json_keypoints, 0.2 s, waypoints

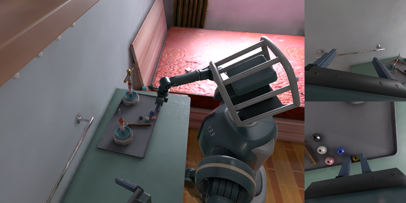R 460 -345 811, 21 3 -98, 11 -99 0, 27. L 367 394 1157, 98 -16 -14, -19 -97 -16, 110. Base. Camera 151 594 1769, 26 -69 -68, -94 -34 0
{"right": {"points": [434.8, -348.2, 928.7, 457.3, -321.6, 811.4, 462.3, -368.3, 811.2]}, "left": {"points": [249.8, 413.3, 1174.0, 354.9, 330.6, 1147.1, 379.0, 456.7, 1167.5]}, "base": [0.0, 0.0, 0.000]}

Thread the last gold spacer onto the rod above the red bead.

{"right": {"points": [433.7, -348.4, 915.8, 456.7, -321.3, 798.8, 462.2, -368.0, 798.5]}, "base": [-0.2, -0.3, 0.000]}
